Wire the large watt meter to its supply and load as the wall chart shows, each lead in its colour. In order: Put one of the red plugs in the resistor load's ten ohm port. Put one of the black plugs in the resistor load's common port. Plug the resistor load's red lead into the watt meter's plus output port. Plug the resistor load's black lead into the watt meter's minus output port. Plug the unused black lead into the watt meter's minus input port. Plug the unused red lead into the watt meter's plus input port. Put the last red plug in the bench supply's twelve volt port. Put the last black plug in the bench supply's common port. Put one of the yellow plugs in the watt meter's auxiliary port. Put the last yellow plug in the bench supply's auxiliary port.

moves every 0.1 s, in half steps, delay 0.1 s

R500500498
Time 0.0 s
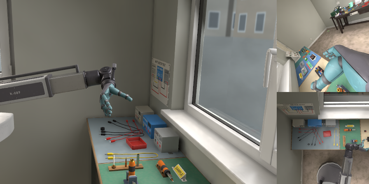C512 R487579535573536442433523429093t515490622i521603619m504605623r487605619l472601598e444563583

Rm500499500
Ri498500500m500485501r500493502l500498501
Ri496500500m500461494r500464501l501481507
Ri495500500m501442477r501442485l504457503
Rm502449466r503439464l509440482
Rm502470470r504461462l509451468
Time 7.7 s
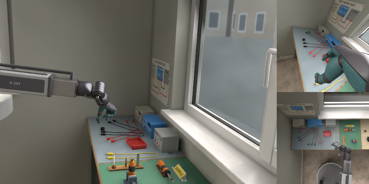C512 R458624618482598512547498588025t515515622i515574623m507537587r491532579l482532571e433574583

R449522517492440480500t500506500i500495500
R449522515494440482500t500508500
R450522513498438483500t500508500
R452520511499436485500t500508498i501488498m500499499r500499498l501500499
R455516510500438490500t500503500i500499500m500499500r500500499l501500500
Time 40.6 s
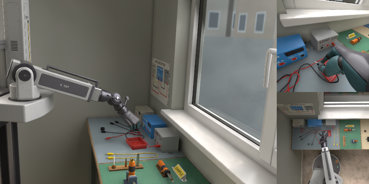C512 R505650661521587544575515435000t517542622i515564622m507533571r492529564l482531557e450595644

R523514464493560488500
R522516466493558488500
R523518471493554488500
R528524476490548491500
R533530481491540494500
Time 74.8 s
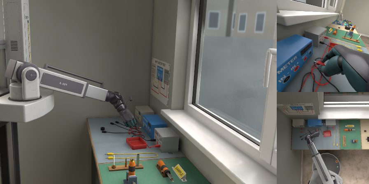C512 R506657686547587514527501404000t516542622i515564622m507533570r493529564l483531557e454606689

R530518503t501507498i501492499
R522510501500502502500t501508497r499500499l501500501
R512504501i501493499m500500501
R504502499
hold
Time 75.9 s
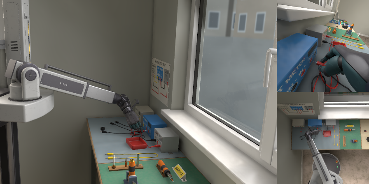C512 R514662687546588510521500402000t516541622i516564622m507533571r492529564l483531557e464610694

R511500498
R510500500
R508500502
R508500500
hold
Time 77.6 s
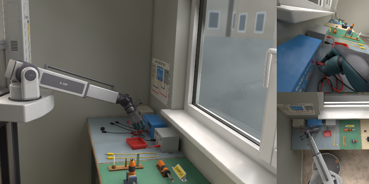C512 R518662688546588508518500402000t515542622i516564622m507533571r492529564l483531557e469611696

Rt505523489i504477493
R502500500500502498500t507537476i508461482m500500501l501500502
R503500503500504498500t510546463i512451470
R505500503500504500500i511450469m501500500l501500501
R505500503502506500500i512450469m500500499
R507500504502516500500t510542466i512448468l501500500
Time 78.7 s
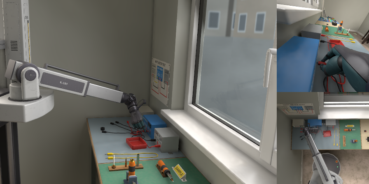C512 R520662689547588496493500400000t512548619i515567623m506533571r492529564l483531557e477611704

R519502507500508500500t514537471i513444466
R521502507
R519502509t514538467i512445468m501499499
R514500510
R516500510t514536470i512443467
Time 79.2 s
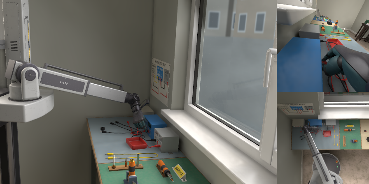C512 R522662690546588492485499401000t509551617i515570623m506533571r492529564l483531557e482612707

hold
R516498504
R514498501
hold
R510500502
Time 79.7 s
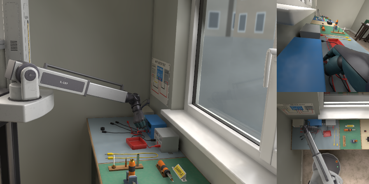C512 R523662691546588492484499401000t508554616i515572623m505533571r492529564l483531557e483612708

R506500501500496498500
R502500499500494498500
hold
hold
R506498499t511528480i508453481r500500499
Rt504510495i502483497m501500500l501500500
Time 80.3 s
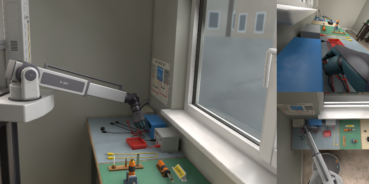C512 R522662691547588493486499401000t509553616i516571623m506533571r492529564l483531557e481612707

Rt500500499i500501500m500500499r499500500l499500500
Rt500500499m500500499r499500500l500500501
Ri500501500m501500500r499500500l501500500
Rt500501499i500501500m501500500r501500500l501500500
Rt499499500i500502500
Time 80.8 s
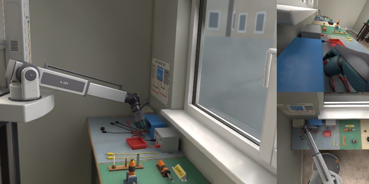C512 R523662691548588493487500401000t510549617i516575623m506533571r492529565l482530557e481612707

R500500498t499497500i500504500
Ri500503500
Rt501493502i500501500m500500505r499500503l500500506
Rt503487504m500501506r499501506l500500505
Rt504484504i499498500m500502511l500501509
Rt504484503i499497500m501501506
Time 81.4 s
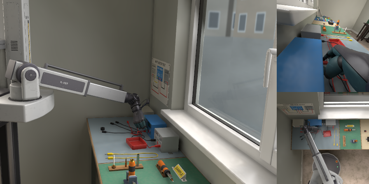C512 R523662691547588493487499401000t510541619i516577623m506533575r492529569l482530561e481612707

Rt505484503r500501503l500501506
Rt507485503i500497500m500501503r500501503l500501502
R504500499502498500500t508485503i500497500r500501503l500501502
R499500494502484500500t509485504i500497500l501501502
R495498488500468500500t510485504m500501502r500500502
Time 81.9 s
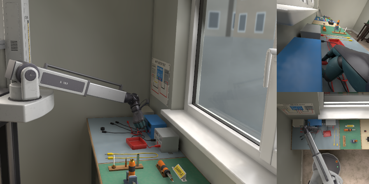C512 R522662690547588495489500401007t510533619i515573623m506535582r492531574l482532567e481612706

R491498486500462500500t509486503i500498500m500500502
R487498485500462500500t507491502i500498500
R483498486500472500500t504496501i500497500
R480498487500484500500t497506500i500497500m500500501l500500501
R488500491502492500500t495509499m500501502r499500501l500500502
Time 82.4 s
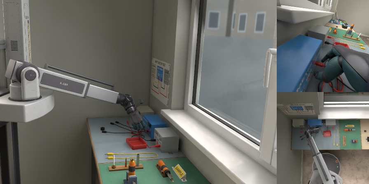C512 R518662687546588509519499402019t520518623i515569623m506535584r492531576l482532568e469611695

hold
R500500498500500500500
Rl500501501
hold
hold
R493482496t500499500i500501500
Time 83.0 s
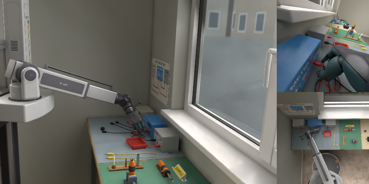C512 R517662687546588510522500402010t515527622i515568623m506536586r491531578l481532570e467610693

R481466493500496500500
R468456495500482500500
R462454495502466500500
R462468497502452500500
R465484500500442500500
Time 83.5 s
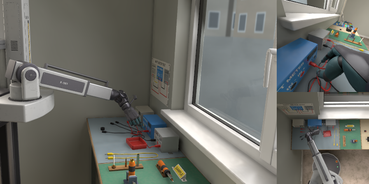C512 R511653686544588517535500406012t515526622i515569623m506536586r491531578l481532570e457602688

R469492501500438500500
R471496501502436500500
R473498502502436500500
R475500502501436502500
R477500503501442502500
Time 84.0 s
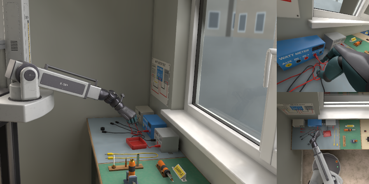C512 R501650688528588539581500441012t515526622i515569623m506536586r491531578l481532570e444599668

R479498501502448500500
R481498502502454500500
R484500500501460502500
R485500501501462502500
R487500503502464500500
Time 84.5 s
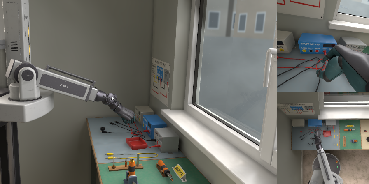C512 R493650690504588547599502488012t515526622i515569623m506536586r491531578l481532570e444598653

R485500501500464500500
R483500502500460502500
R481498504501454502500
R476498505502448500500
R472496504502442500500
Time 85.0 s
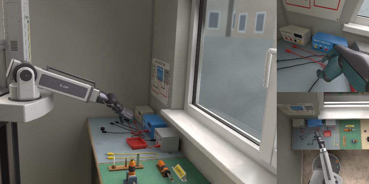C512 R488650691488588546598502522012t515526622i515569623m506536586r491531578l481532570e447598648

R470496505502438500500
R470496507502436500500
R470496507501434502500
R468496507501434502500
R466498506501436502500
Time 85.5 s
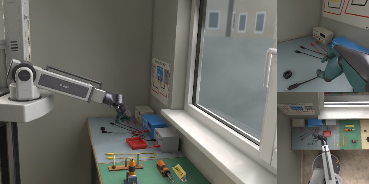C512 R478648693463587531565501576012t515526622i515569623m506536586r491531578l481532570e460598645

R466500506500438502500
R468502505499442504500
R468506505501448504500
R470514503500454502500
R475522502500462502500
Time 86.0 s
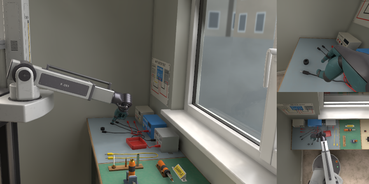C512 R469649694452587511522500598012t515526622i515569623m506536586r491531578l481532570e468599652

R477528503500472502500
R484528500500484502500
R490522498500492502500
R496512499
R499504498
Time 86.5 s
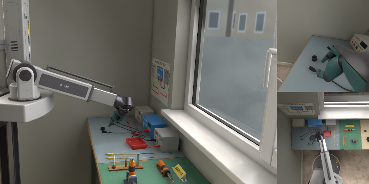C512 R463656694450587499499500600012t515526622i515569623m506536586r491531578l481532570e470606657

R500500498
hold
hold
hold
R491510496500506500500t500501500
R479520495500514500500
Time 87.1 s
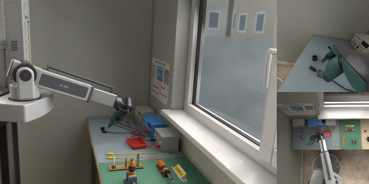C512 R463656694450587500499500600012t515526622i515569623m506536586r491531578l481532570e469606657

R473526494500518500500
R471530493500520498500
R478530497500514498500
R488528497500506500500
R496522499
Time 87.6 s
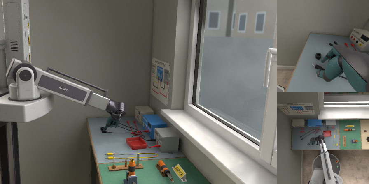C512 R456664694451587507514500599011t515527622i515569623m506536586r491531578l481532570e459612653

R500516498
R502508499
R500504498
Rt499502500i500497500
Rt499504500i501494499
R500502500502500500500i501494499
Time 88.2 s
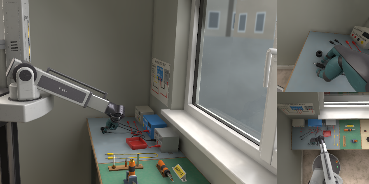C512 R456667693451587506514501599010t516527622i515568623m506536586r491531578l481532570e459614653

Rt499505500
Rt499506499i500501500
Ri499503501
R500504500t499507499
Ri500501500
Ri500497500
Rt499507499
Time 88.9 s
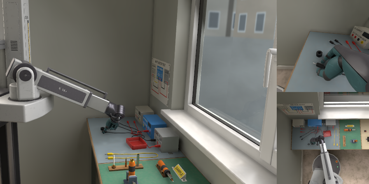C512 R456667693450587507514501599007t516529623i515565623m506536586r491531578l481532570e459614653

Ri500499500
Rt499507499i500498500
Rt499507499i501496499
Ri501495499
Rt499508499
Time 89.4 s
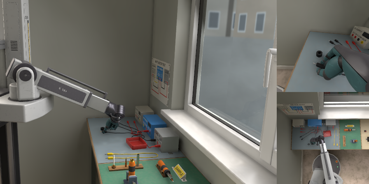C512 R456667693450587507514501599002t517531623i516559622m506536586r491531578l481532570e459614653

Ri499504501
Rt498508499
Rt498509499i499503501
Rt498510498i500497499
hold
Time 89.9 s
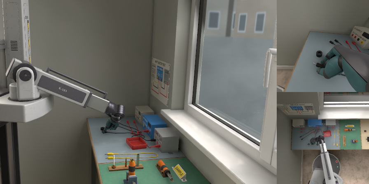C512 R456667693450587506514501599000t517534624i516562622m506536586r491531578l481532570e459614653

Rt498510498
Rt498504498i499508501
Rt499509497i500504501l501500500
Rt499513495i500498500m500498496r500499496l501499497
Rt499516494i501491498l502499496
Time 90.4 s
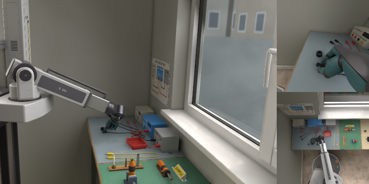C512 R455667693450587507514500599000t517537623i516565622m506536586r491531578l482532570e459614653

Rt499512495m500498496r500499496
Rt499512495i501491498m500498496r500499496l502500496
Rm500498496r500499496l502500496
Rt499511496m500499496r500499496
Rm501499496r500499496l501499496
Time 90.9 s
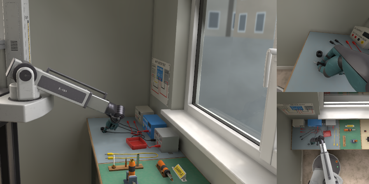C512 R455667694450587507514500599000t518541621i516563622m506534581r491530572l483531563e459614653

Rm501499496r500499496l500499496
Rm500499496r500499496
Rm500499496r500499496l500500498
R502498499500502500500t499513495i502488497m500499496r500500496
R502486499498508500500t499516493i502485496m500499496l501501499
R503470497496518499500t500513494i502487497m500499496r500500497
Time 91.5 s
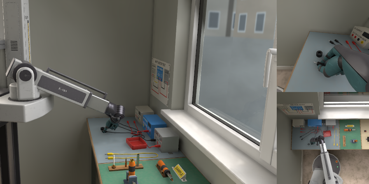C512 R455667694451587507515500599000t517541621i516563622m507533576r492528567l483530558e459614653

R503464495494530501500t500508497i501493499m500499496r500500497
R507468496492542500500t500506498i501495499m500500497
R515472495489550502500t500507498i501493499r500501498l500500501
R524474495489556504500t500509496i501491498
R536478494489560504500t500512495i501490498m500500499r500501498
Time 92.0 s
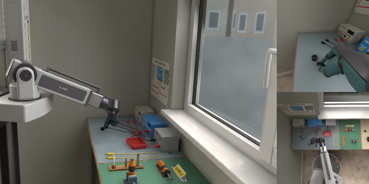C512 R457659693454587516545508589000t516541622i516563622m507532571r492528565l483531557e450605649

R547484493489562504500t501513494i502488497
R558488491491562504500t501514494i502486497l501500500
R564492489493560503500t502516493i503484496
R565494487496562501500
R561494486498562500500t502518492i503482495
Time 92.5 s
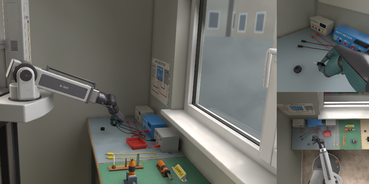C512 R471655692464587533586517549000t516542621i516563622m507532571r492529564l483531556e446598649

R555496484498560500500
R549496483499558498500
R543496483499554496500
R537498482499550496500
R531500483499548496500
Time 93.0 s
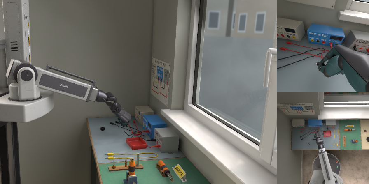C512 R487653688489588547598517491000t517542622i516563622m507532571r492529564l483531556e444597653

R528500484499548496500
R529500482497550493500
R529500482496552493500
R527500480496556491500
R528500478496560491500
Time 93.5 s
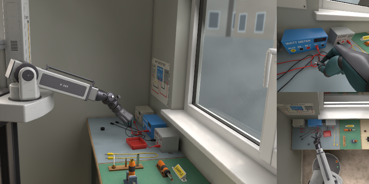C512 R494653684512588546586513451000t517542622i516563622m507533571r492529564l483531556e443598659

R530502478494562492500
R531504481494560492500
R531508483494558492500t503517493
R531514483491554494500
R536522488493546496500
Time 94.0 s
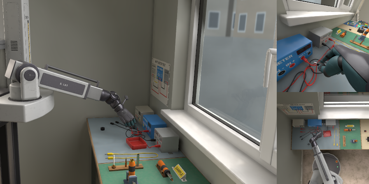C512 R503654679540587527548505413000t517542622i516563622m507533571r492529564l483531556e448601673

R541528493494536499500
R541528500496522499500t501515494i501485496
R538524503498510500500t500510496i500491498m500500499
R528516503t500508497i500493498
R520508501i501493499m501500500l500500501
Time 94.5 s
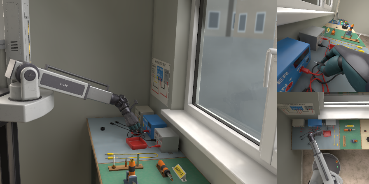C512 R514661677547587511522500402000t518541622i516563622m507533570r492529564l483531556e463610684

R513504499m500500501l500500502
hold
hold
hold
hold
R504500499501496496500
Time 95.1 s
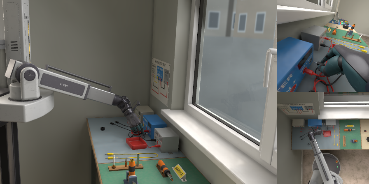C512 R516662677547587511522500402000t518541622i516564622m507533571r492529564l483531557e464610684

R508500500502492492500
R511500498502490492500
R511500498502490492500
R511500498
R510500500500498498500
